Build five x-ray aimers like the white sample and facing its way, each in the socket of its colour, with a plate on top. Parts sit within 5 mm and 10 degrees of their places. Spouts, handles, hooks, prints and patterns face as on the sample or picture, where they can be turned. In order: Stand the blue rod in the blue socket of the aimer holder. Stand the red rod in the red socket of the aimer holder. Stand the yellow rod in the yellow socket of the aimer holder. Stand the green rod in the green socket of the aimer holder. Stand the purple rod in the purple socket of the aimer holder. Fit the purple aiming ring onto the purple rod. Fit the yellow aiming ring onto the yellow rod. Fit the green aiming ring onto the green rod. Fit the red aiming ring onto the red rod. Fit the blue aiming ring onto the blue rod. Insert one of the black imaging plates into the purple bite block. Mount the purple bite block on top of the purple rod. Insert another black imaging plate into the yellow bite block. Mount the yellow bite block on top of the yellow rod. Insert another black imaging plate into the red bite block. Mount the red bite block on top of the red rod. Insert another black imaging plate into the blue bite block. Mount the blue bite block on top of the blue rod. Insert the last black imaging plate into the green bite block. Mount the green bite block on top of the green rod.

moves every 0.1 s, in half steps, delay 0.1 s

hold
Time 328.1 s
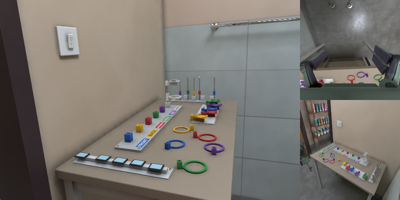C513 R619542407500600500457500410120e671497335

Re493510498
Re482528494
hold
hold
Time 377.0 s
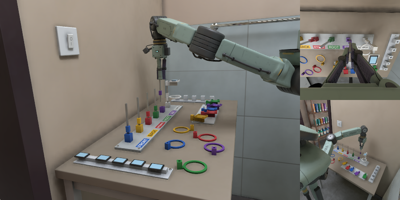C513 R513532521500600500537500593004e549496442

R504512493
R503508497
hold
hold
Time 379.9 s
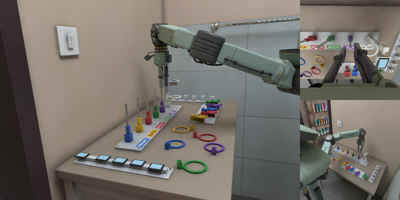C513 R515537518501600500537500593022e549497437

R524490409500498500500
R528506394500496500500
R530514393
R530522393500498498500e534524398
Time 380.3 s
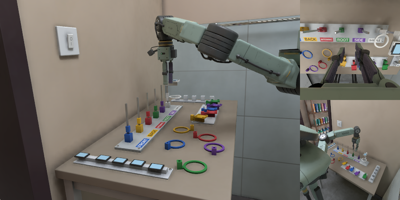C513 R520535499499600500535500594030e555497415

R530526393500496498500
R529528396
R529528397500498498500
R529532396498496499500e567512415
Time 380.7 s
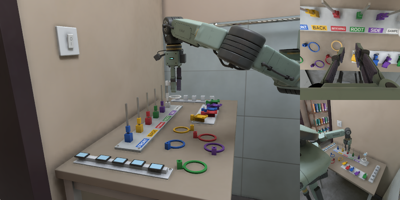C513 R526540476500600501534500594030e565503394

R528534394e580500418
R530532393500498498500e583510421
R529530397500498498500
R528532398500496498500e587516436
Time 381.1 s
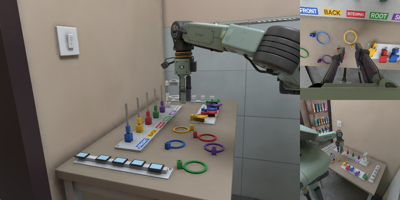C513 R533547453500600500532500595030e582506377

R528532398e597502444
R529532397500498500500e595512451
R529532397498496500500
R528532398
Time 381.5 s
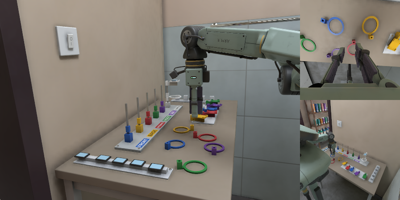C513 R539554431500600501529499596030e603510365

R527530404500498498500e591504475
R524530415500498498500e582494483
R519526435
R510522458
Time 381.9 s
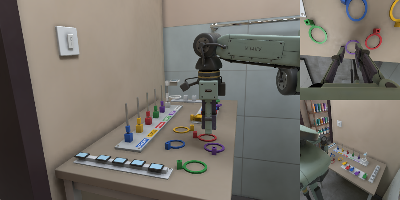C513 R545561412500600500528499596030e620512361

R505516478
R504512491
R503508497
R502504500
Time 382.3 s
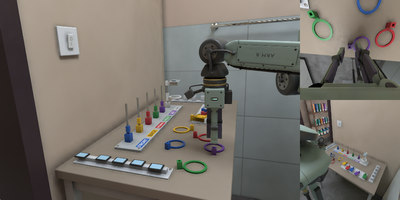C513 R546564407500600500528500596030e622514360

hold
hold
R500510500
R500520500
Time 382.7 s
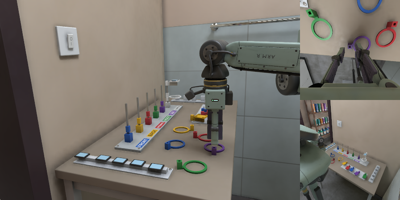C513 R546565407501600500528500596030e622514360

R500528500
R500532500
R500526500
R500516500500500502470
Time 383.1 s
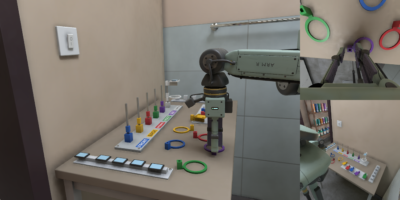C513 R546571407501600500528500596030e622517360

R500508500
R500504500
R500502500
hold
